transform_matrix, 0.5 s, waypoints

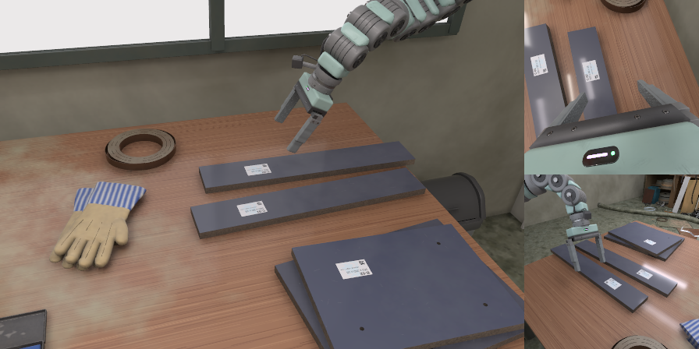R 477 -20 893, 45 -14 -88, -6 -99 13, 110. Camera 872 962 1525, -26 -77 -59, -95 29 4
matrix: 0.892 -0.059 0.447 0.477 0.004 -0.990 -0.138 -0.020 0.451 0.125 -0.884 0.893; gripper: 0.110

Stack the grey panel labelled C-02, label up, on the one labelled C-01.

matrix: 0.914 -0.026 0.406 0.411 -0.025 -1.000 -0.007 0.023 0.406 -0.003 -0.914 0.864
